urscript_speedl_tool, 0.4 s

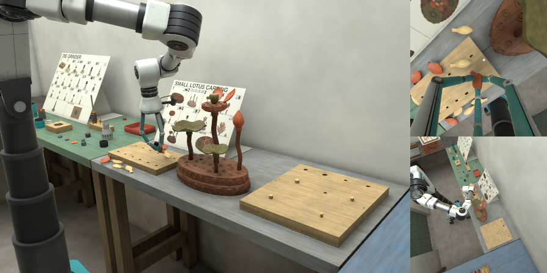R -197 460 1306, 4 100 8, -38 9 -92, 4, tips 0 -18 198, 5 1 199, -3 -1 199. Base. Camera 543, -1 31 95, 100 4 0

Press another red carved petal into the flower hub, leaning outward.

speedl(in_tool([-0.003, -0.021, 0.017, -0.61, -0.19, 0.58]), a=5)
rq_move(232)
set_thumb([0.000, 0.000, 0.000])
set_index([0.000, 0.000, 0.000])
set_middle([0.000, 0.000, 0.000])
set_base([0.000, 0.000, 0.000])
